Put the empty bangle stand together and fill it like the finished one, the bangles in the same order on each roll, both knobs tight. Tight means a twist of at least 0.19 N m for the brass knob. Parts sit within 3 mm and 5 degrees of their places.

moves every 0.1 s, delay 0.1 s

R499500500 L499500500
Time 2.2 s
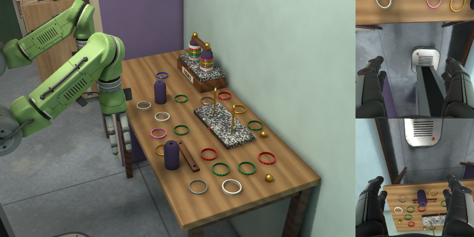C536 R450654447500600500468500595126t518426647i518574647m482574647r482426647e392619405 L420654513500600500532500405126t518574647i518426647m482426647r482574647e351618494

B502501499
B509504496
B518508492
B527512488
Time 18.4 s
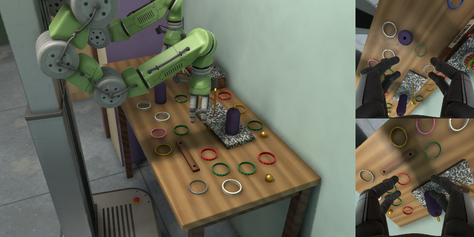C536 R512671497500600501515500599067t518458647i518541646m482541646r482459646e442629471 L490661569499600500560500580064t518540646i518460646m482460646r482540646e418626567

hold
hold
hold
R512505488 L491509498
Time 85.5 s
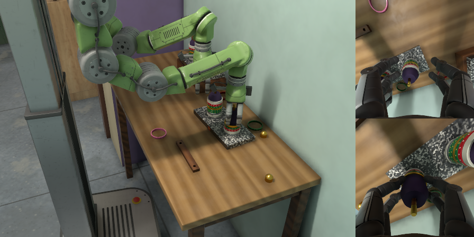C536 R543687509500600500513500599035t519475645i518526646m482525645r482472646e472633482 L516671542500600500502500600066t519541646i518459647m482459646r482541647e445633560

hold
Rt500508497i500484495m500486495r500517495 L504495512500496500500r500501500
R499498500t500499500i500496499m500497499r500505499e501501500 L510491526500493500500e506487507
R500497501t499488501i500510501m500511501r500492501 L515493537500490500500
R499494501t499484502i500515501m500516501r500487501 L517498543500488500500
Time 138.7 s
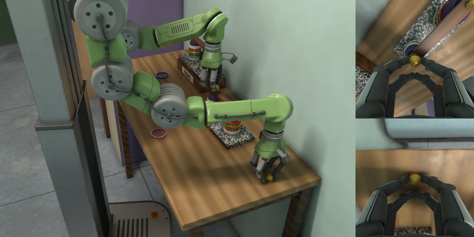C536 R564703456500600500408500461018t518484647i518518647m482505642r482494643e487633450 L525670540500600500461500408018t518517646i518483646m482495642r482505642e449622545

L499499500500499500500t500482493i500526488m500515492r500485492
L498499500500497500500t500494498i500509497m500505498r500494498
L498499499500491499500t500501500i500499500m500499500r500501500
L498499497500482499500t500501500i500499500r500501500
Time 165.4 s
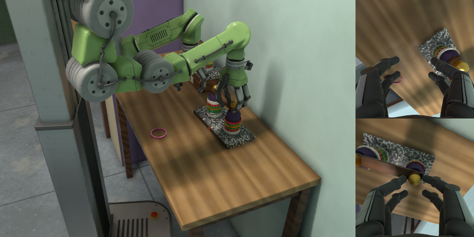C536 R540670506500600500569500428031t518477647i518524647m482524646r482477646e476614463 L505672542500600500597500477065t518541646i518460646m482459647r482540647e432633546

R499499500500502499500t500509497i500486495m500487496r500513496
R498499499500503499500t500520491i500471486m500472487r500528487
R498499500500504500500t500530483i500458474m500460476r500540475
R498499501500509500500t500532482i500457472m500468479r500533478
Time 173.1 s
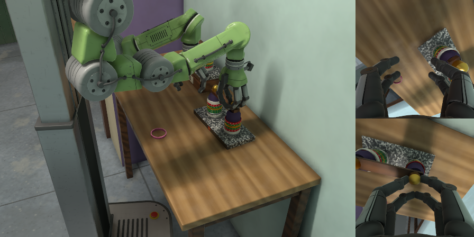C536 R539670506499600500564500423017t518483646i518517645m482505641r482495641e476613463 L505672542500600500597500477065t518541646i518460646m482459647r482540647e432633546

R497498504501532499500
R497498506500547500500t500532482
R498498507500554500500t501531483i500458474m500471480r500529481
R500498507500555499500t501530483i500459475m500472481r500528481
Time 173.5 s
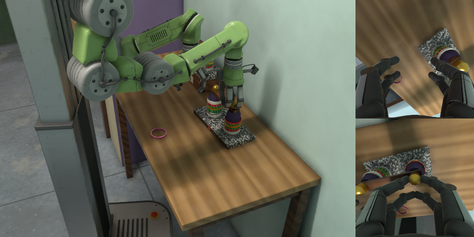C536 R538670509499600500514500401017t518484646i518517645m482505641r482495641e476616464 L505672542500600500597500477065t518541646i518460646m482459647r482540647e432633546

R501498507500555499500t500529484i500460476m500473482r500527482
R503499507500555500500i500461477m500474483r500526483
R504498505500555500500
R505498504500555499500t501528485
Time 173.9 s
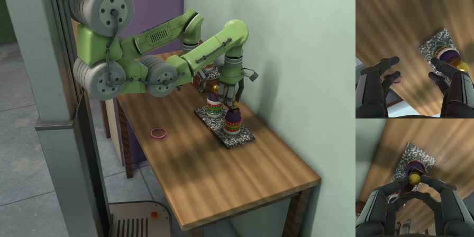C536 R540670512500600500436500423017t518484646i518517645m482505641r482495641e478619466 L505672542500600500597500477065t518541646i518460646m482459647r482540647e432633546

R506499503500555499500i499462478r500525484
R507498501500555500500
R507498499500555500500
R507499498500555499500i499462478m500475484
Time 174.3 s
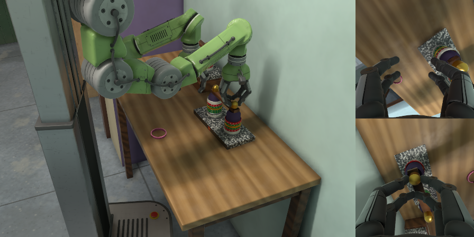C536 R543670514500600500400500495017t519484646i518517645m482505641r482495641e481622469 L505672542500600500597500477065t518541646i518460646m482459647r482540647e432633546

R507499496500555499500
R506498494500555500500i499462478
R505499493500555500500i499462478
R503499492500555500500i499462478
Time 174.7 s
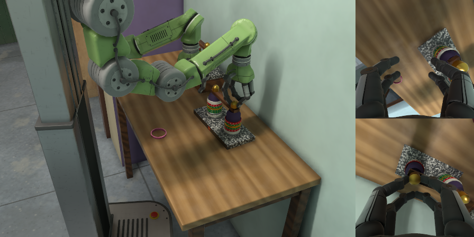C536 R546670512500600500430500571017t519484646i518517645m482505641r482495641e484625470 L505672542500600500597500477065t518541646i518460646m482459647r482540647e432633546

R501498491500555500500i499462478
R500499491500554500500
R498499491500554500500
R497498491500555500500
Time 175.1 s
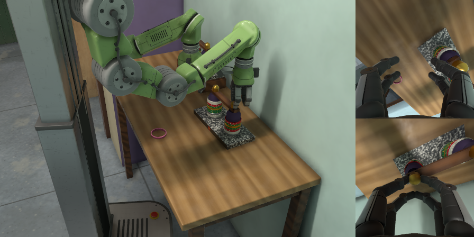C536 R548670509500600500505500600017t519484646i518517645m482505641r482495641e485629469 L505672542500600500597500477065t518541646i518460646m482459647r482540647e432633546

R495499492500555500500t500527486i499462479
R494499493500555500500
R492499494500555500500
R492499496500554500500
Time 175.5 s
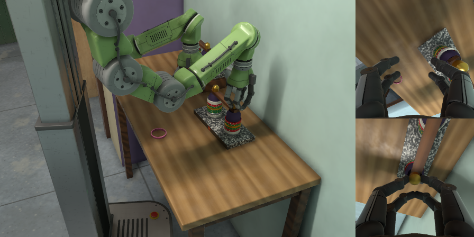C536 R546670505500600500578500563017t519484646i518517646m482505641r482495641e484633467 L505672542500600500597500477065t518541646i518460646m482459647r482540647e432633546

R491499497500554500500
R491499499500551500500i499463479m500476485r500524485
R495499500500532500500
hold
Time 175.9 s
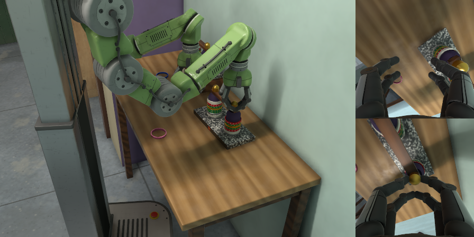C536 R542670505500600500600500491017t519484646i518517646m482505641r482495641e482636466 L505672542500600500597500477065t518541646i518460646m482459647r482540647e432633546

hold
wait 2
Rt500520491i499471486m500481490r500518490
R500499499500498500500t500507497i500489496m500493497r500507497
R501499499500491500500t500499500i500501500m500501500r500499500
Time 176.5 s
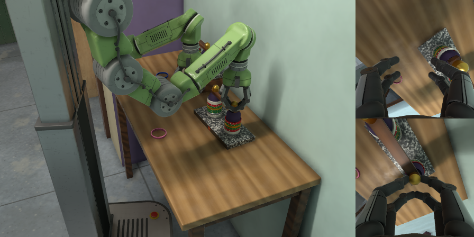C536 R542670505500600500599500488017t519484646i518517646m482505642r482495642e482636466 L505672542500600500597500477065t518541646i518460646m482459647r482540647e432633546

R502499499500481500500t500499500
R504499500500466500500t500499500i500502500m500501500r500499500
R506499501500453500500t500499500i500502500m500501500r500499500
R506500502500447500500t500496500i500504500m500507501r500493501
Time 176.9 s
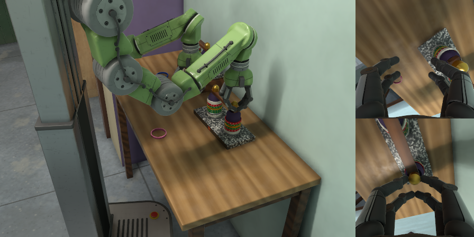C536 R544670505500600500598500518023t519480646i518520646m482507642r482493642e483635466 L505672542500600500597500477065t518541646i518460646m482459647r482540647e432633546

R506500504500445500500t500495500i500505500m500512503r500488503
R505499506500445500500t500496500i500503500m500513503r500487503
R503499507500445500500t500499500m500510503r500490503
R501499507500445500500
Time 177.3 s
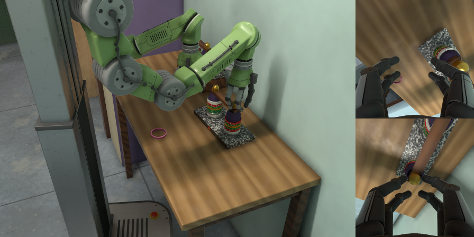C536 R547670507500600500554500584032t519476646i518524646m482517645r482483645e485631468 L505672542500600500597500477065t518541646i518460646m482459647r482540647e432633546

R500500507500445500500m500504501r500497501
R498500508500445500500
R497499508500446500500
R495499506500446500500r500499500
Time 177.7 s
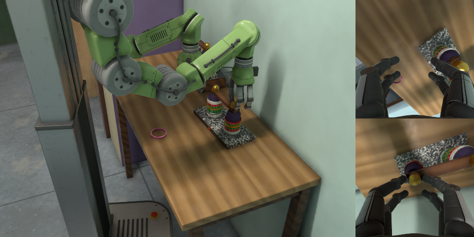C536 R547670510500600500472500596032t519476646i518524646m482523646r482477646e485628469 L505672542500600500597500477065t518541646i518460646m482459647r482540647e432633546

R494499506500445500500
R492499505500445500500
R491499503501445500500
R491500500500446500500
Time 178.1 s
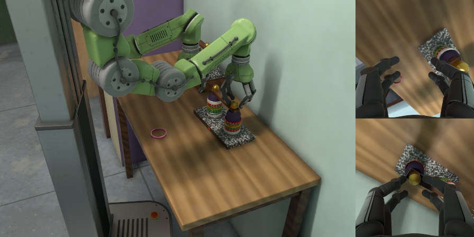C536 R545670513500600500410500544032t519476646i518524646m482524646r482476646e484625470 L505672542500600500597500477065t518541646i518460646m482459647r482540647e432633546

R491499499500446500500
R491499498500445500500
R491499497500445500500
R492500495500445500500
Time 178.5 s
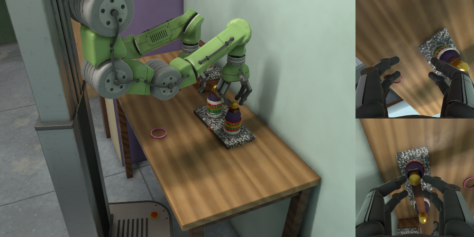C536 R541670513500600500407500463032t519476646i518524646m482524646r482476646e481623468 L505672542500600500597500477065t518541646i518460646m482459647r482540647e432633546

R493500493500445500500
R495499492500445500500
R497499491500445500500
R498500491500446500500
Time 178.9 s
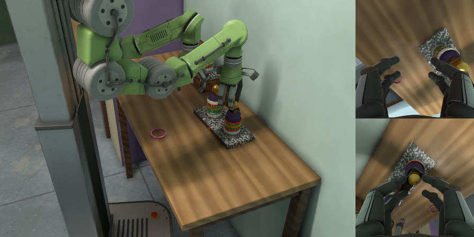C536 R539670511500600500466500406032t519476646i518524646m482524646r482476646e477620466 L505672542500600500597500477065t518541646i518460646m482459647r482540647e432633546

R500500491500446500500
R502499491500446500500
R503499492500449500500
R501499496500468500500e499486498 Le500501500
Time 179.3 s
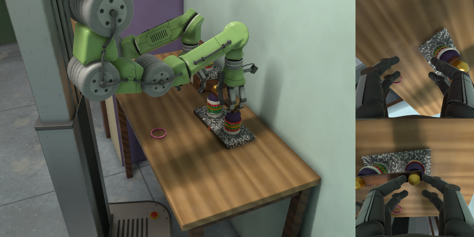C536 R539670507500600500546500411032t519476646i518524646m482524646r482476646e476617464 L505672542500600500597500477065t518541646i518460646m482459647r482540647e432633546

hold
R499499499500498500500
hold
hold
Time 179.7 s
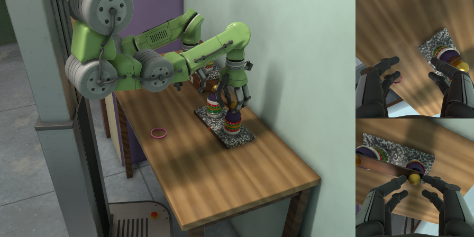C536 R540670506500600500569500428032t519476646i518524646m482524646r482476646e476613463 L505672542500600500597500477065t518541646i518460646m482459647r482540647e432634546

R499500500500501500500t500502500i500498500m500498500r500502500
R499499500500502500500t500508500i500492500m500492500r500508500
R499499500500502499500t500503500i500498500m500498500r500502500
R499499500500502499500t500509497i500487496m500486496r500513496
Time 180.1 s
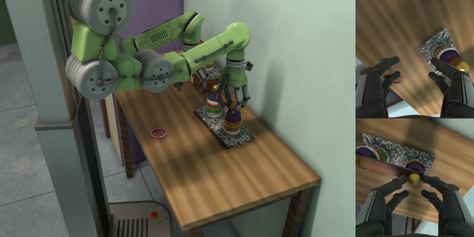C536 R540670506500600500568500427024t519480647i518520646m482520647r482480646e476613463 L505672542500600500597500477065t518541646i518460646m482459647r482540647e432634546

R498499500500503500500t500519491i500472487m500472487r500528487
R498499500500504500500t500530484i500459475m500460475r500540475
R498499501500508500500t500531483i500458473m500468478r500533478
R498498502500516500500t500532482i500457472m500470479
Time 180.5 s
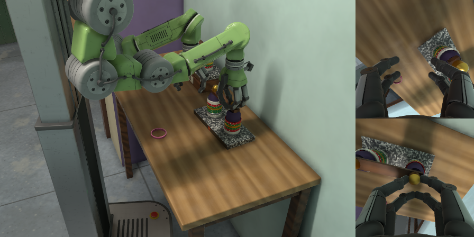C536 R539670506500600500564500423017t519483645i518516645m482505641r482495640e476614463 L505672542500600500597500477065t518541646i518460646m482459647r482540647e432634546

R497498504500532500500m500470480
R497498507501547499500r500529480
R498498508500554499500
R499498508500555500500
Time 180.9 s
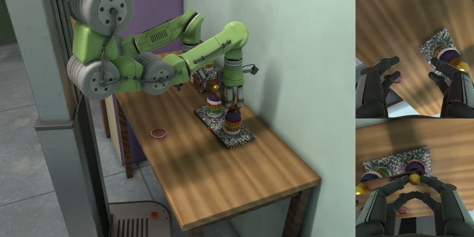C536 R538670508500600500514500401017t519484645i518517645m482504641r482495641e476616464 L505672542500600500597500477065t518541646i518460646m482459647r482540647e432634546

R502498508500555500500
R503498507500555499500
R504498506500555499500
R505499505500555499500
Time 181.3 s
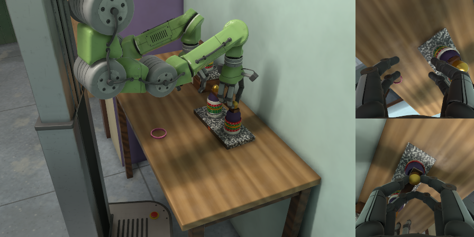C536 R539671512500600500436500423017t519484645i518517645m482504641r482495641e478620466 L505672542500600500597500477065t518541646i518460646m482459647r482540647e432634546

R507499503500555499500
R507498501500555500500
R507498500501554500500
R507498498500555499500
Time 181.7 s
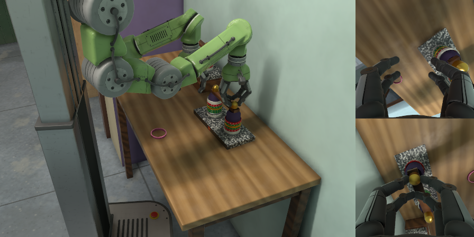C536 R543671514500600500400500496017t519484645i518517645m482504641r482495641e481622469 L505672542500600500597500477065t518541646i518460646m482459647r482540647e432634546

R507499496500555500500
R506499495500555500500
R505498493500555500500
R503499492500555500500
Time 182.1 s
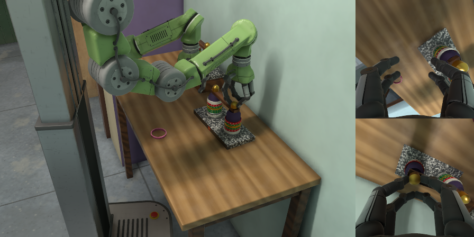C536 R546671512500600500430500572017t519484645i518517645m482504641r482495641e484625470 L505672542500600500597500477065t518541646i518460646m482459647r482540647e432634546

R502499492500554500500
R500498491500555500500
R498498491500555500500
R497499492500554500500
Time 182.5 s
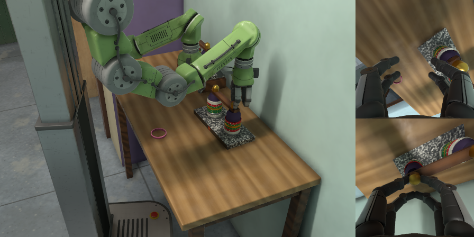C536 R547671509500600500507500600017t519484645i518517645m482504641r482495641e485629469 L505672542500600500597500477065t518541646i518460646m482459647r482540647e432634546

R495499492500555500500
R494498493500555500500
R493499494500554501500
R492499496500554501500
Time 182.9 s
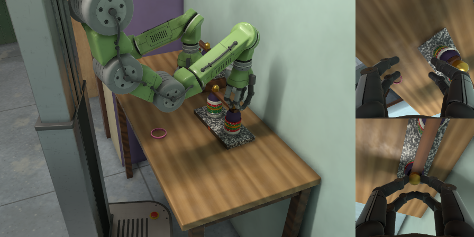C536 R546671505500600500578500562017t519484645i518517645m482504641r482495641e484632467 L505672542500600500597500477065t518541646i518460646m482459647r482540647e432634546

R491498497500555500500
R491498499500551500500
R494499500500532500500
hold
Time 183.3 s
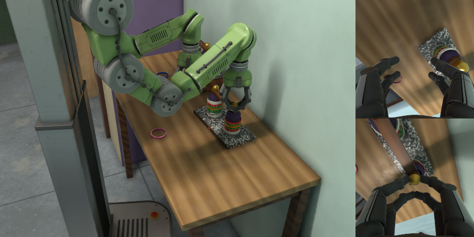C536 R542671505500600500600500491017t519484645i518517645m482504641r482495641e482635466 L505672542500600500597500477065t518541646i518460646m482459647r482540647e432634546

hold
Rt499530483
Rt500524489i500465481m500477486r500524486
Rt500508497i500487495m500491496r500509496
R499499499500498500500t501500500i500500501m500500501r500499500
R500499499500491500500t500499500i500501500m500501500e500495499 Le500501500
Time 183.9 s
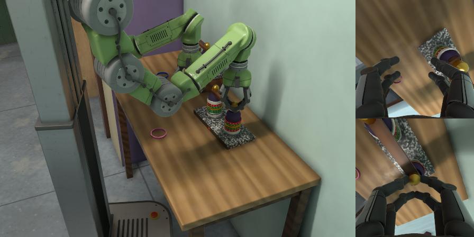C536 R542671505500600500599500487018t519483646i518517645m482505642r482495641e482636466 L505672542500600500597500477065t518541646i518460646m482459647r482540647e432634546

R502499499500482500500t500499499i500501499m500501499r500499499
R504499500500466500500t500498499i500501499m500502499r500499499
R507500501500451500500t500497500i500503500m500503500r500497500
R507499503500445500500t500497500
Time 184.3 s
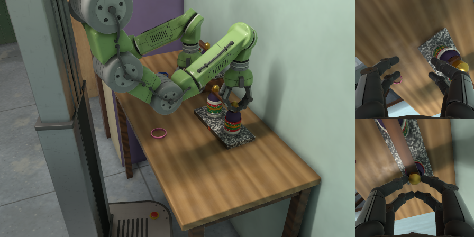C536 R544670505500600500599500517024t519480645i518520646m482507642r482492641e482634466 L505672542500600500597500477065t518541646i518460646m482459647r482540647e432634546

R506499504500444500500i500502500m500504501r500496501
R505499506501444500500t500499500i500501500m500510503r500491503
R503499507501444500500t500499501i500501501m500512504r500490504
R501499507500444500500i500501501m500510503r500490504
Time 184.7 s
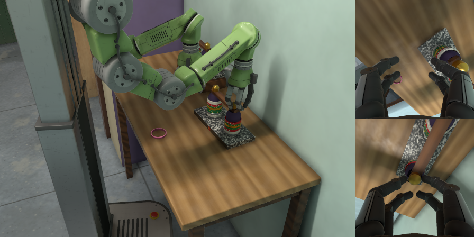C536 R547671507500600500552500585029t519478645i518522646m482512643r482487642e485630468 L505672542500600500597500477065t518541646i518460646m482459647r482540647e432634546

R500499508500444499500m500507502
R498499508500444499500r500496501
R496500508500444500500
R495500507500444500500t499499500
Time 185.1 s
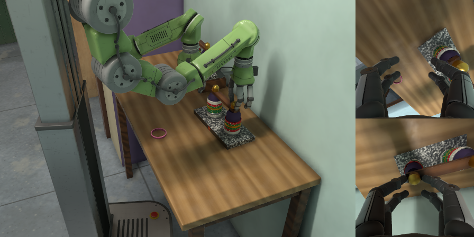C536 R547670510500600500470500595031t519477646i518523647m482522646r482478646e485627469 L505672542500600500597500477065t518541646i518460646m482459647r482540647e432634546

R494499506500444500500
R492499504500444500500m500501500r500499500
R491499502500444500500
R490499500500444500500
